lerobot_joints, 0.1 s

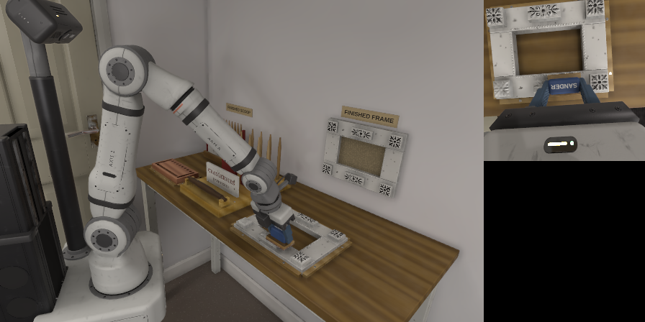R joints 17 7 129 33 30 -69, 497 -68 64, 37 17 -91, 43 -90 0, 55. Torso joints 364. Base. Camera 184 -736 564, 26 89 -36, 96 -28 2
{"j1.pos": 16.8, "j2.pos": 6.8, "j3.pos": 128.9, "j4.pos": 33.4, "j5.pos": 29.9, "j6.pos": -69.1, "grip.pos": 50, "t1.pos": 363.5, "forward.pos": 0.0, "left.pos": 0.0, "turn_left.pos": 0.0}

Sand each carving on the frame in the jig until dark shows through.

{"j1.pos": 12.4, "j2.pos": 5.0, "j3.pos": 133.0, "j4.pos": 34.3, "j5.pos": 26.6, "j6.pos": -66.4, "grip.pos": 41, "t1.pos": 363.6, "forward.pos": 0.1, "left.pos": 0.0, "turn_left.pos": 0.0}
